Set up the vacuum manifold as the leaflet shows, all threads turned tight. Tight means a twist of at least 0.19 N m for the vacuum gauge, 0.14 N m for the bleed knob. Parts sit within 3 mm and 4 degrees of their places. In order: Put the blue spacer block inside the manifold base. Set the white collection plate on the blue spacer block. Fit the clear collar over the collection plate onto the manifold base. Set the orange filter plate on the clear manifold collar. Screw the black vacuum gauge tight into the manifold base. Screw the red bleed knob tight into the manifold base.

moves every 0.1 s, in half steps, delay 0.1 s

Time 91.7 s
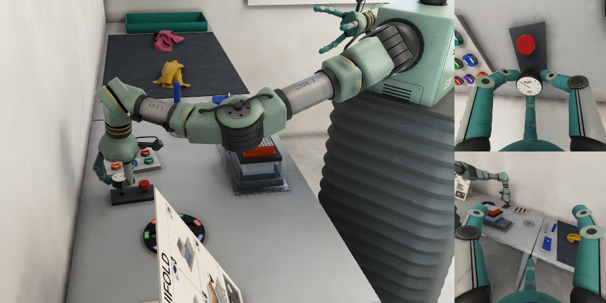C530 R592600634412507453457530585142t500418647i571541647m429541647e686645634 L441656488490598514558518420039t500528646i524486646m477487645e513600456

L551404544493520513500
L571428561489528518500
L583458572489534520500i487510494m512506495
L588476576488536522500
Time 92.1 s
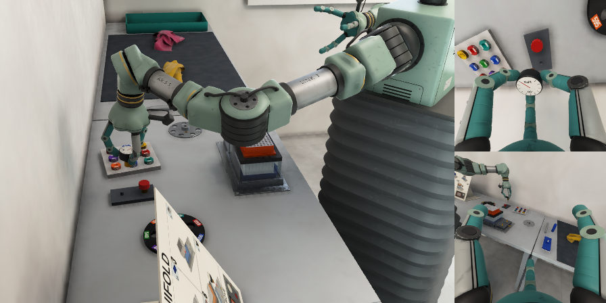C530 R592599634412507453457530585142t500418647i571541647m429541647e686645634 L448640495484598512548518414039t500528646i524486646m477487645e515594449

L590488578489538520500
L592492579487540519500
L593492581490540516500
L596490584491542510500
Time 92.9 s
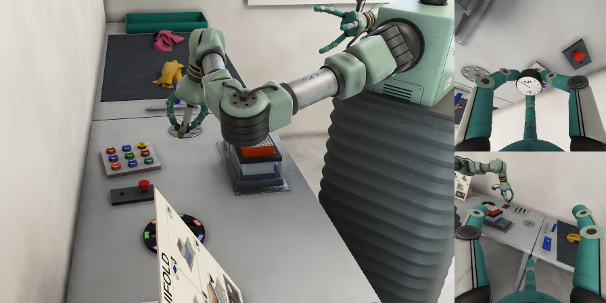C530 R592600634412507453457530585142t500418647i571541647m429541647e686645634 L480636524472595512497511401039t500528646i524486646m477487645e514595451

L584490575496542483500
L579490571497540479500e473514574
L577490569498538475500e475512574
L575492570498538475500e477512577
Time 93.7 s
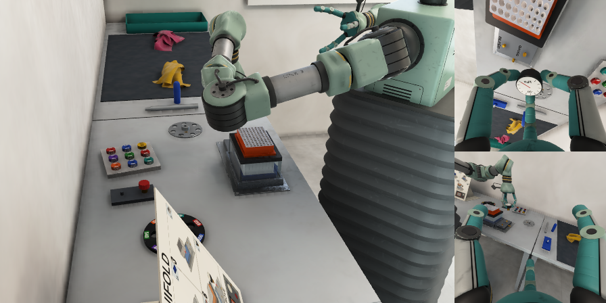C530 R592600634412507453457530585142t500418647i571541647m429541647e686645634 L509635550504599515453515413039t500528646i524486646m477487645e506600475

L515582508
L506564500
L501534496e515534500
L500512498
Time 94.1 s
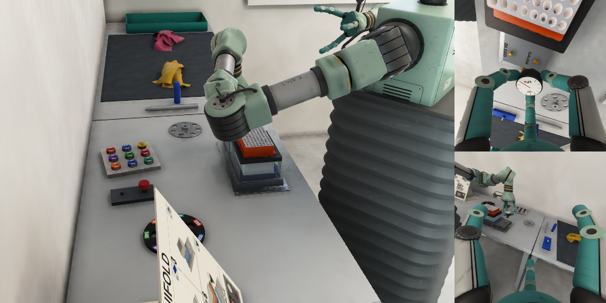C530 R592600634412507453457530585142t500418647i571541647m429541647e686645634 L513648554510599513448516416039t500528646i524486646m477487645e508609479

hold
Li488511494
hold
hold
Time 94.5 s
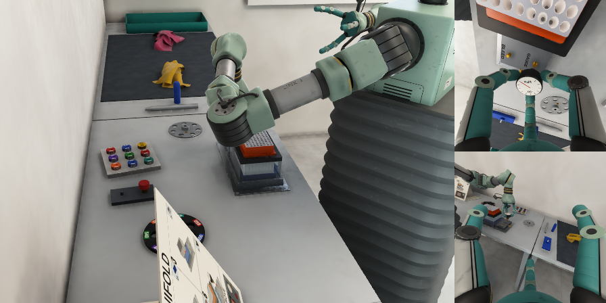C530 R592600634412507453457530585142t500418647i571541647m429541647e686645634 L513650554509599514448517416039t500528646i524486646m477487645e509611479

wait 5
L500498498
Li487509494m510506496
hold
hold
hold
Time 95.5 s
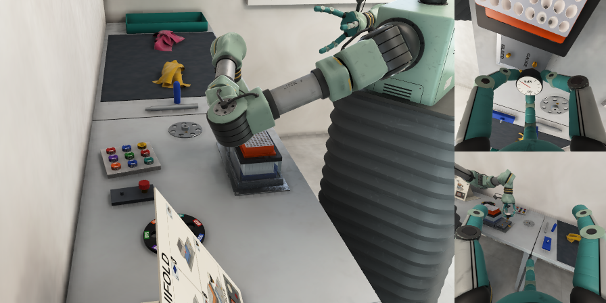C530 R592600634412507453457530585142t500418647i571541647m429541647e686645634 L513650554509599514448517416039t500528646i525487646m478487645e509611479

L501500496
L501504494
L502508492
L502510492
L502510492
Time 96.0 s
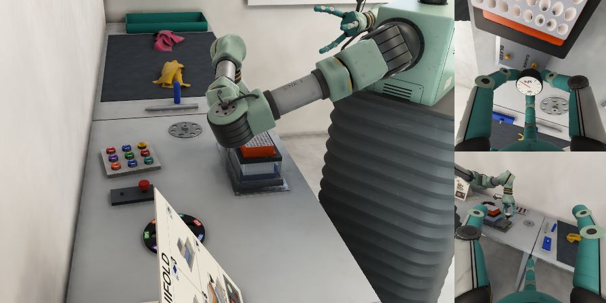C530 R592600634412507453457530585142t500418647i571541647m429541647e686645634 L513651554509599514448517416039t500528646i525487646m478487645e510612478

L502508492
L501506494
L501506496498500501500
L500506498
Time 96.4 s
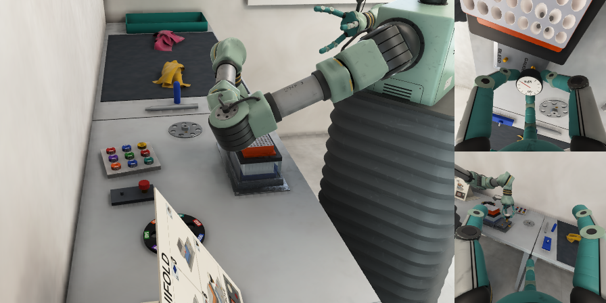C530 R592600634412507453457530585142t500418647i571541647m429541647e686645634 L513653552509599514448517416039t500528646i525487646m478487645e511613477

L502504499
L502502499
L502504499
L500504498
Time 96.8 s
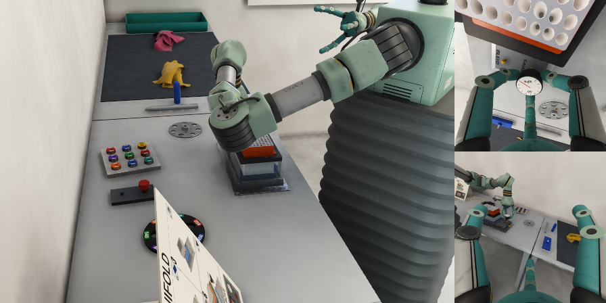C530 R592600634412507453457530585142t500418647i571541647m429541647e686645634 L513654552509599513448515416039t500528646i525487646m478487645e511613477

L500504498
L500504498
hold
L500500498i486511493m510507496
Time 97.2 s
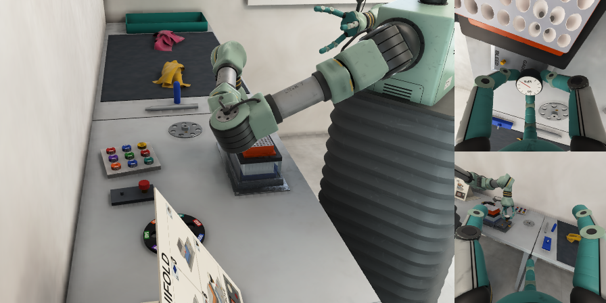C530 R592600634412507453457530585142t500418647i571541647m429541647e686645634 L513655552509599513448516416039t500527646i525486646m478487645e511614477

L500498498
hold
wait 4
L500498498502516500500
L500498498502534500500
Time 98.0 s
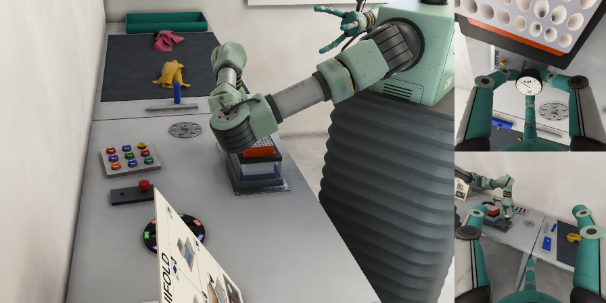C530 R592600634412507453457530585142t500418647i571541647m429541647e686645634 L513655552509599513448515416039t500527646i525486646m477487645e511614477

L500498498500548500500
L500498498500550500500
L500498498500550500500
L500498498500550500500
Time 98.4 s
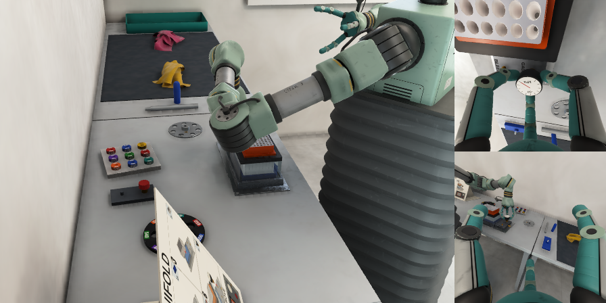C530 R592600634412507453457530585142t500418647i571541647m429541647e686645634 L513655552512599510427516434039t500527646i524486646m477487646e511615478

L500498498500552500500e501510521
L500498498500548500500
L500498498500534500500
hold
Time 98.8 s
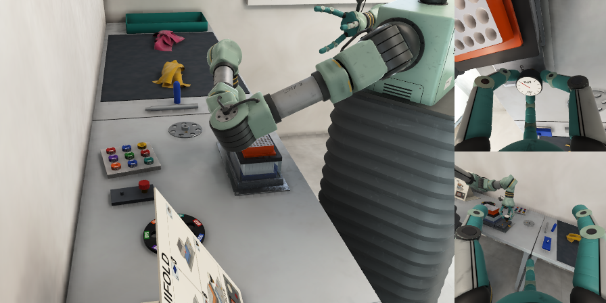C530 R592600634412507453457530585142t500418647i571541647m429541647e686645634 L513655553514599506410516459039t500527646i524486646m477487646e511616481

hold
hold
L500500498500494500500t500491497i490509495m508505497
L500500498500488500500t500497499i497503499m503502499
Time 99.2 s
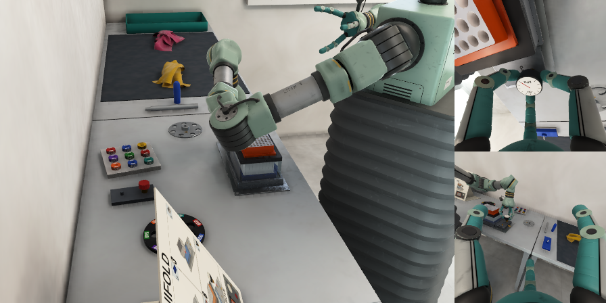C530 R592600634412507453457530585142t500418647i571541647m429541647e686645634 L513655553515599505409516462039t500527646i524486646m477487646e511616482

Lt500501500i501500500m499500500
L501496496t500502500i501499500m498500500
L501478496t500503500i502498500m497499500
L502456499500498502500t500504500i503498500m497499500
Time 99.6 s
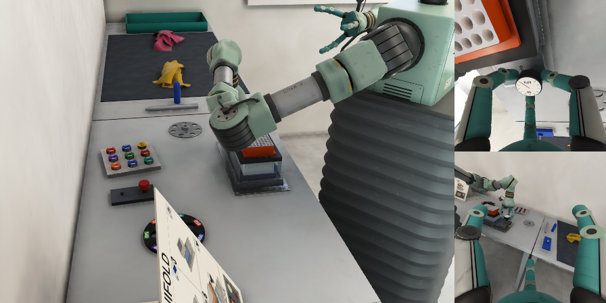C530 R592600634412507453457530585142t500418647i571541647m429541647e686645634 L513655552514599506411515458043t500529646i526485646m475486646e511616481

L502448499498500510500t500503500i502499500
L506456500494500517500m498499500
L505470497491500520500t500501500i501500500m498498500
L504480499491500518500t500502501
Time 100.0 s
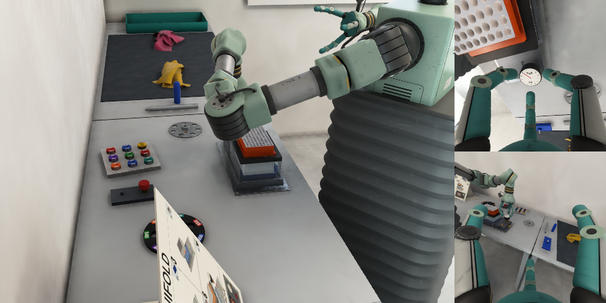C530 R592600634412507453457530585142t500418647i571541647m429541647e686645634 L513648552508600504410508457049t500533646i528483646m472485646e508609482

L502488499495500513500i501499501m498499501
L502494499
Lm499499500
Li501500500
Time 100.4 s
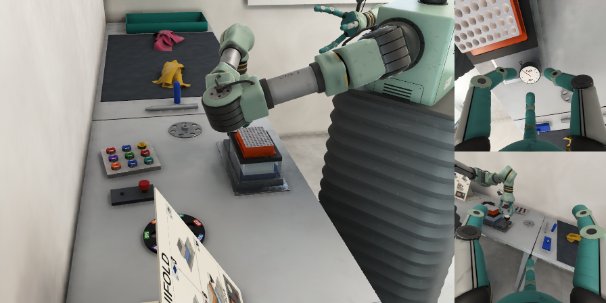C530 R592600634412507453457530585142t500418647i571541647m429541647e686645634 L513646552500600500410500457053t500534647i529483647m470483647e506605484

hold
L502498499500494500500t500495500i496503500m503502500
L502498499500460500500t500488500i489506500m510506501e499496504
L504498499498422500500t500487500i489506500
L504496499498396500500t500487500i489506500m511506500
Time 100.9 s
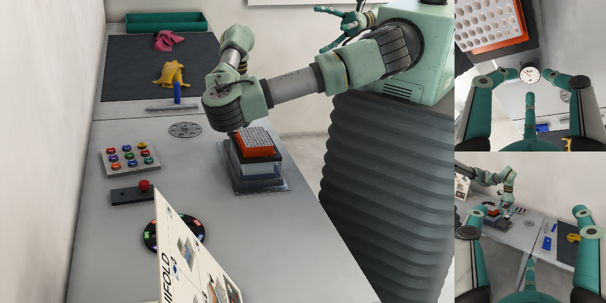C530 R592600634412507453457530585142t500418647i571541647m429541647e686645634 L513646552500600500413500451044t500529647i526485647m473485647e506605484

L502496499500388500500i492505500m509505500e492472500
L500498498500386500500t500496498i494504497m507504497
L500498498500384500500t500496500i497502500m503502500
L500498498500384500500t500497499i497502499m503502499
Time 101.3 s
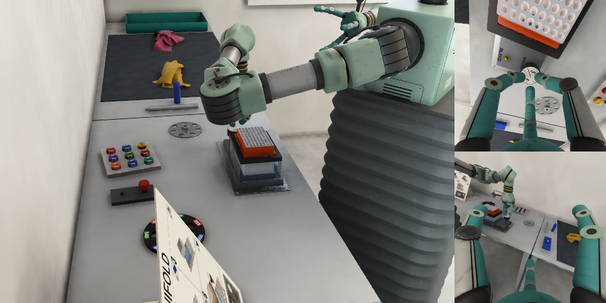C530 R592600634412507453457530585142t500418647i571541647m429541647e686645634 L514646552500600500461500408018t500517646i515491646m485491647e505600484

L502496499500386500500t500493497i492505496m508505496e494474499
L502498499500386500500t500499500i499501500m501501500
L502498499500386500500t500496499i495503498m505503498
L500498498500384500500t500502502i502498502m498499502e496480499
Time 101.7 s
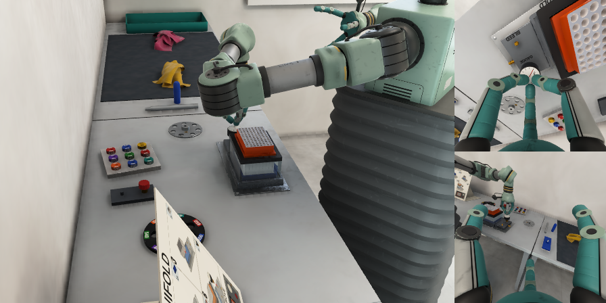C530 R592600634412507453457530585142t500418647i571541647m429541647e686645634 L514646552500600500531500405006t500511645i509495644m490495644e504595483

L500498498500386500500t500499499i498501499m503501499
L502506499500386500500t500503501i503498502m498498502
L502516499500386500500t500502501
L502526499500384500500e500500502
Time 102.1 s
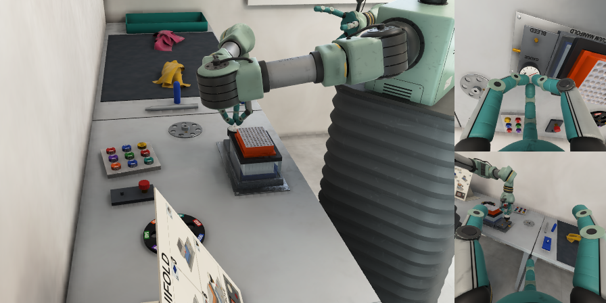C530 R592600634412507453457530585142t500418647i571541647m429541647e686645634 L514647552500600500586500448007t500512645i509495645m491494645e503591483

L500528498500398500500e501510502
L500522498500472500500m499500500e503518505
L502516499500558500500
L500516498500620500500
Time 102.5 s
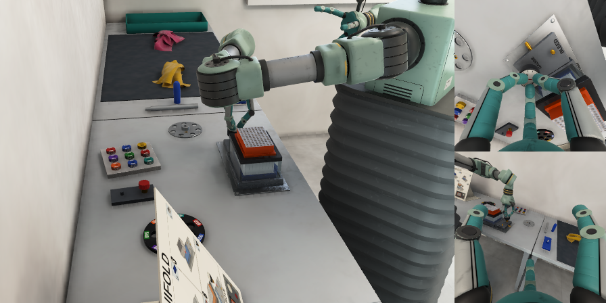C530 R592599634412507453457530585142t500418647i571541647m429541647e686645634 L514650552500600500600500503011t500513646i512493646m489493646e503590483

L500516498500640500500
L500516498500644500500t500499500i499502499m502501499
L500516498500644500500t500495498i495504497m507503497e508540500
L500514498500644500500t500493497i491506495m510505495e510544502
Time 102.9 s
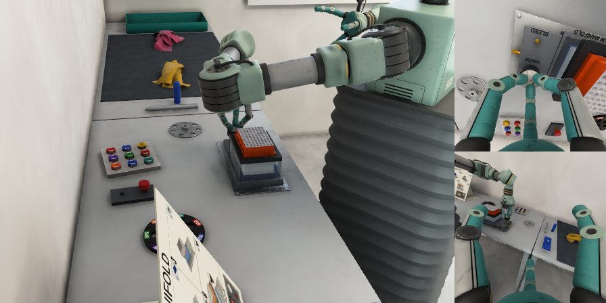C530 R592600634412507453457530585142t500418647i571541647m429541647e686645634 L514650552500600500574500433010t500513646i510493646m488494646e503594483

L499514498500644500500t500493497i491506495m510505495e510544501
L496512499502644500500e511542505
L498510500502644500500i495502497m505502497e512540503
L500510502502622500500t500497500i496502498m504502498e510536502
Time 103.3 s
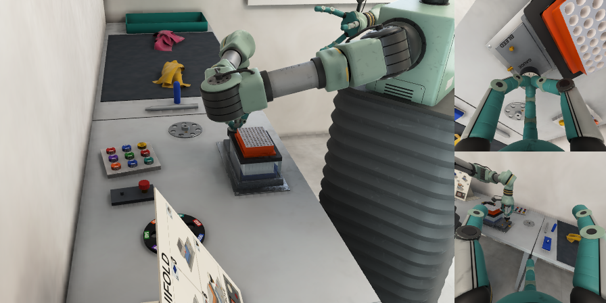C530 R592600634412507453457530585142t500418647i571541647m429541647e685645634 L514651552501600500497500400000t500509643i506497643m494497643e505599483

L500510502502576500500t500498500m503501498
Lt500505503i506496503m494496503
Lt500506504m495496503
Lt500507504i505497503
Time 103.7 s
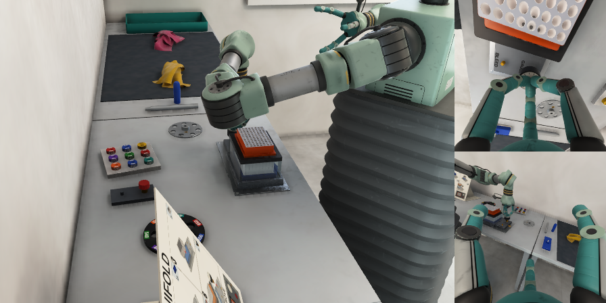C530 R592600634412507453457530585142t500418647i571541647m429541647e685645634 L513651552500600500446500416000t500509643i507496643m493496643e506603483

L500498500500500500500t500508504i505497503m495497503
Lt500508505i505496504m495497504
L499500498t500508505i506496504m495496504
Lt500507504
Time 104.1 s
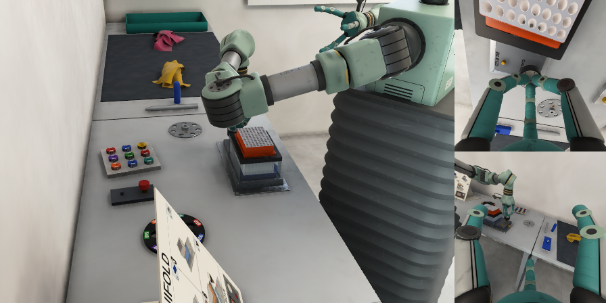C530 R592600634412507453457530585142t500418647i571541647m429541647e686645634 L513650552500600500447500415008t500512646i510495646m490494646e505602484

Li504497502m496497502
L501504496500488500500
L503498495500450500500
L503494495500408500500t500507502i503497501m496498501
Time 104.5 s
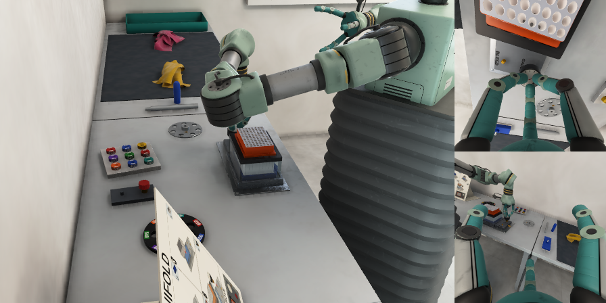C530 R592600634412507453457530585142t500418647i571541647m429541647e686645634 L513650552500600500448500415011t500513647i512493647m489493647e505602483

L503494495500382500500e493472496
L503494497500372500500i499501499m501501499
L502496499500372500500t500498499i498502499
L502496499500372500500t500495498m503502499e495478503
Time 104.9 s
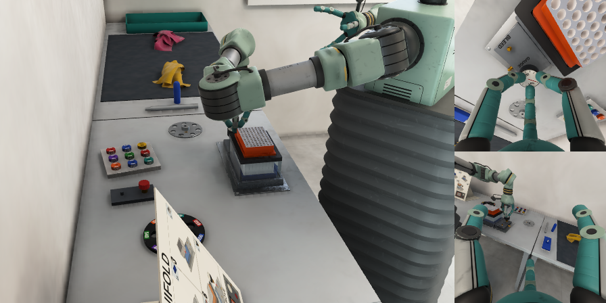C530 R592600634412507453457530585142t500418647i571541647m429541647e686645634 L513649552500600500509500400020t500520649i514491648m486491648e504597483

L500496498502372500500t500495498i498501499
L500498498502372500500
L500498498500372500500
L500504498500372500500
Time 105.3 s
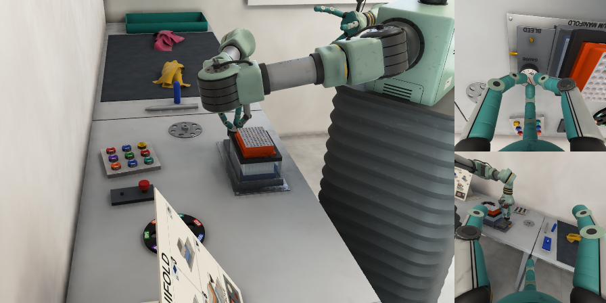C530 R592600634412507453457530585142t500418647i571541647m429541647e686645634 L514649552500600500577500437012t500515647i512493647m488493647e503592482

L500514498500370500500e499492506
L502522499500398500500
L502522499500482500500
L500522498500568500500
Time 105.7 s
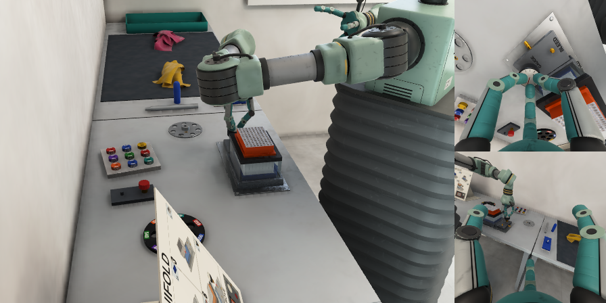C530 R592599634412507453457530585142t500418647i571541647m429541647e686645634 L514650552500600500600500508012t500514646i512493646m489493646e503589482

L500522498500624500500
L500522498500640500500t500500501
L500522498498644500500i501501501e508544502
L500522498498644500500
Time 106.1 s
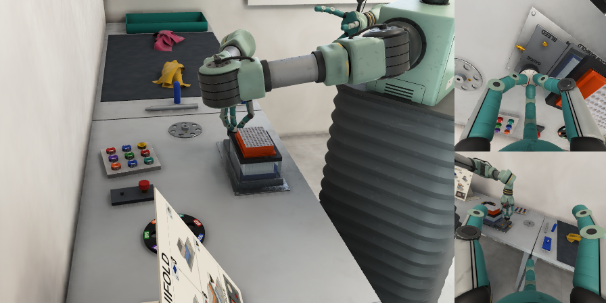C530 R592600634412507453457530585142t500418647i571541647m429541647e685645634 L513650552500600501590501456012t500514646i511492646m488493646e503591482

L503522497500644500500i501501501
L503522497500644500500i502501501
L503522497500644500500e511544499
L503522497498644500500i502502501e512548503
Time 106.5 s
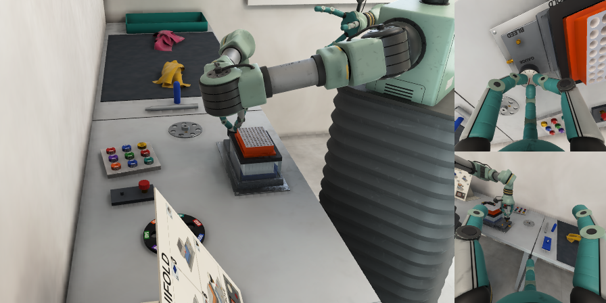C530 R592600634412507453457530585142t500418647i571541647m429541647e685645634 L513650552499600501524501403011t500513646i511493646m487494646e504596482

L505522497498644500500e513550505
L505522495498646500500i503502501m502499501
L505522495499646498500
L505522495499644498500t500500501
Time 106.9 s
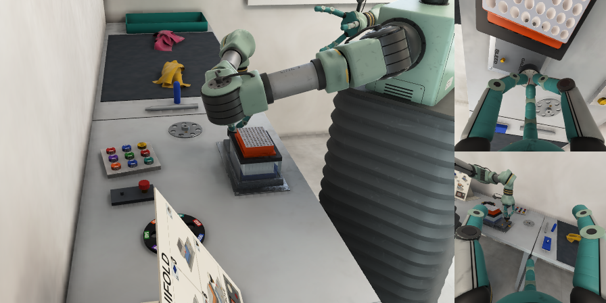C530 R592600634412507453457530585142t500418647i571541647m429541647e685645634 L513650552499600500442500419011t500514646i511493646m488494646e505601483

L506522493499644498500e518554502
L506522493498644500500
L504522493498646500500
L504522493498644500500
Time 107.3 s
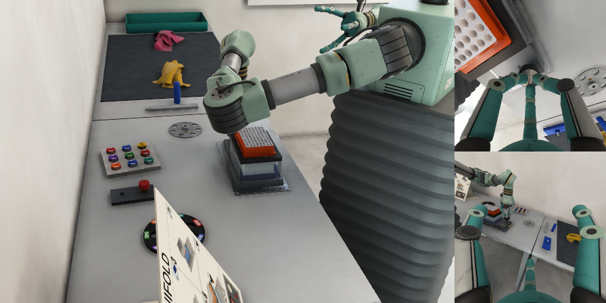C530 R592600634412507453457530585142t500418647i571541647m429541647e686645634 L513650553499600501400499492011t500513647i512494646m488494647e507607484

L504522491496644499500i503501501e521554507
L502522492496644499500m502498500e523556508
L502522492496644499500t500501500i503500501e526558513
L500522492496644499500e524550510
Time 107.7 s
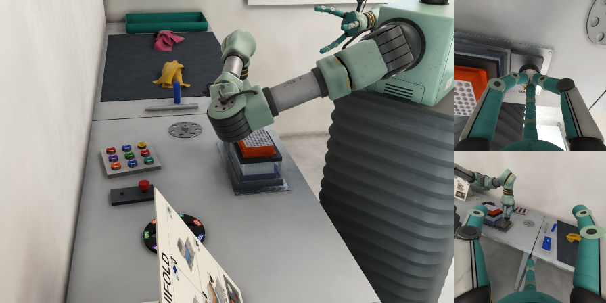C530 R593600634412507453457530585142t500418647i571541647m429541647e686645634 L514650553499600501430498571011t500513647i512494646m488494647e509613485

L500522492498642500500m502498501e519540507
L500522492498640500500e512524501
L500520494498638500500i502499502e508516500
L500518494498630501500e511520505
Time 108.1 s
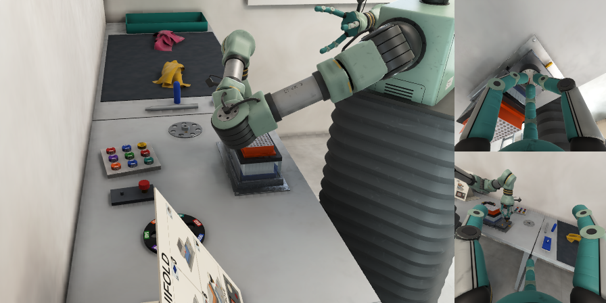C530 R593600634412507453457530585142t500418647i571541647m429541647e685645634 L514650552500600501508499600011t500514646i512495646m488494646e511618486

L499516496498592501500t500500501i502498502m501497501
hold
Li502497502
hold
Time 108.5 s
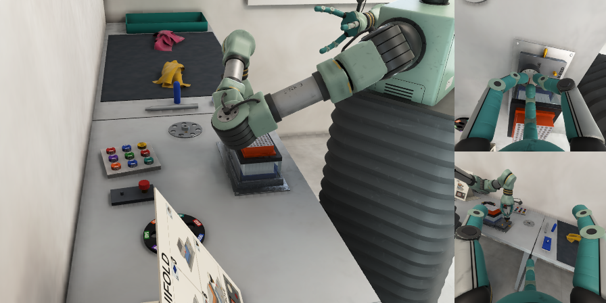C530 R592600634412507453457530585142t500418647i571541647m429541647e685645634 L514650552500600500563500578011t500513647i512494647m488494647e511618487

Lm501497501
L498514493500494500500
L500502494498454500500e486470488
L500490494498406500500
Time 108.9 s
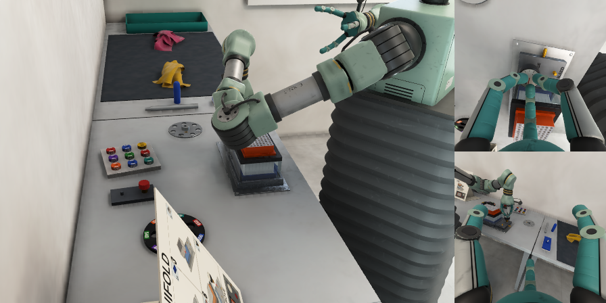C530 R592600634412507453457530585142t500418647i571541647m429541647e686645634 L514650552500600501561500579011t500513647i512494647m489493647e511618487

L497488495500370500500i501496502
L501490496502358500500i501497501m499501500
L503494497502354500500t500500499i499500498m499502499
L504494499500354500500i498502498
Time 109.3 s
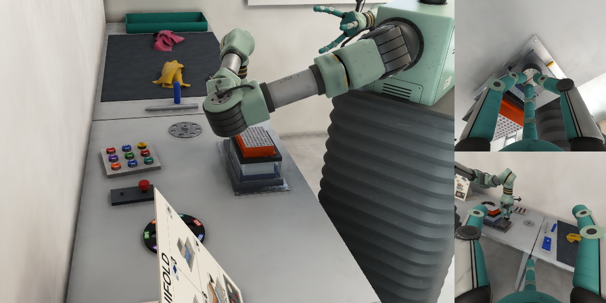C530 R592600634412507453457530585142t500418647i571541647m429541647e686645634 L513649552500600500489500599014t500514647i514491648m489492647e507608484

L500496498500354500500e489466495
L500498500500356500500
L500498498500356500500
L500498498500356500500
